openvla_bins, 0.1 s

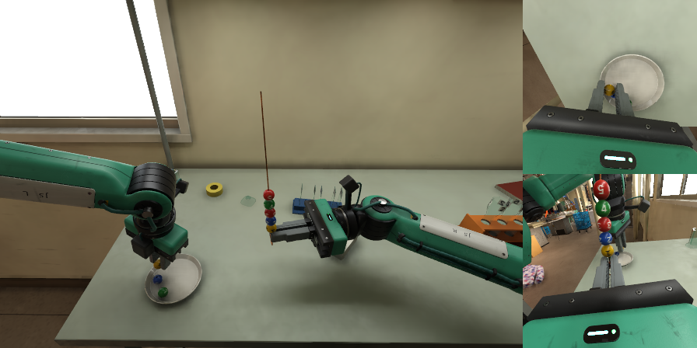R 29 117 482, -99 13 -11, -17 -59 79, 4. L -217 184 528, -20 75 63, 88 42 -22, 19. Base. Head 1 35. Camera 500, 0 -82 -57

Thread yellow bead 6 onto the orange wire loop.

128 128 128 128 128 128 0 131 120 123 130 136 125 37 128 128 128 128 128
